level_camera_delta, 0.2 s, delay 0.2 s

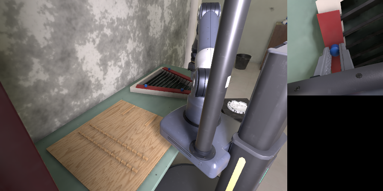R 354 549 1116, 0 100 0, -73 0 -68, 19. Base. Camera 615, -1 53 85, 100 3 0

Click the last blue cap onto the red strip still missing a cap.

R500500500500500500515 B500500500
